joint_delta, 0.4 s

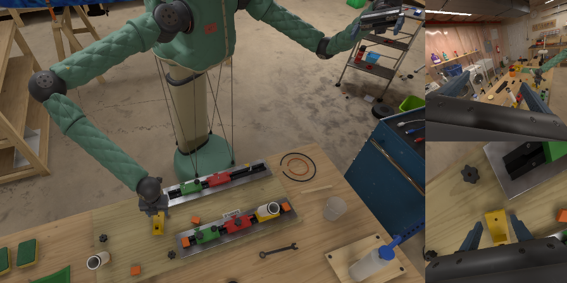R joints 48 88 -80 102 -99 59 -125, 539 -703 51, 0 0 -100, 63 78 0, 61. L joints 57 29 -23 105 -83 60 -46, 813 68 681, 26 -96 -7, -88 -21 -42, 110. Torso joints 888. Base. Camera 1075 -866 1124, -48 43 -76, 67 74 -1

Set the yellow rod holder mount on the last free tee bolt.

R539486438485493476504500 L499501501502500500500500 B500500500
